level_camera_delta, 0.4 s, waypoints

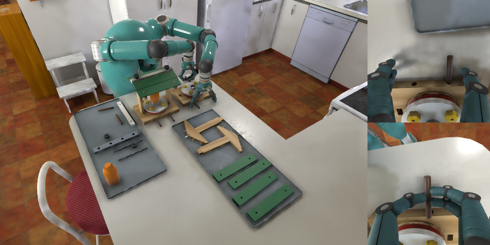R 24 856 1297, -1 100 -1, 89 1 45, 5, tips 0 -12 128, 12 10 129, -12 9 130. L 111 853 1066, 0 100 -1, -92 -1 -39, 126, tips 0 75 145, 12 -74 147, -12 -74 147. Base. Camera 874, 0 69 72, 100 0 0

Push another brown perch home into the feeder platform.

R503513501500497499495t500516490i500487492m500486491 L500500500t500500501m500500500
